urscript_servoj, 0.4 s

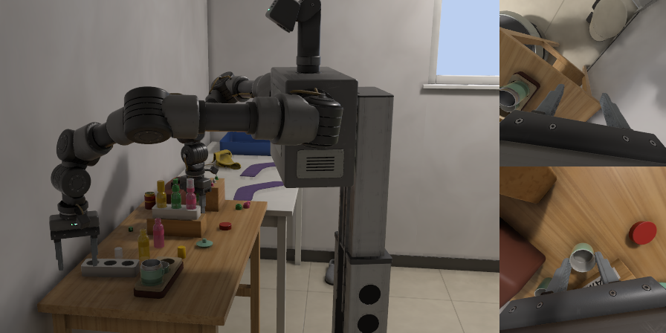R joints 86 66 -122 113 -57 -15 84, 373 -446 50, 0 -1 -100, -76 65 -1, 46. L joints 98 14 -126 65 -61 21 68, 641 220 151, 0 0 -100, 97 25 0, 68. Torso joints 830. Camera 309 1539 733, -6 -96 -26, -100 7 0
servoj([1.4962, 1.1450, -2.1371, 1.9730, -0.9915, -0.2699, 1.4659]) # right
rq_move(149) # right
servoj([1.7040, 0.2441, -2.2026, 1.1308, -1.0660, 0.3608, 1.1924]) # left
rq_move(98) # left
set_torso([0.830])

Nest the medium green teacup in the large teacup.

servoj([1.7173, 1.1880, -2.0979, 2.1241, -1.2048, -0.1607, 1.6002]) # right
rq_move(172) # right
servoj([1.7119, 0.2444, -2.2065, 1.1340, -1.0661, 0.3676, 1.1942]) # left
set_torso([0.826])
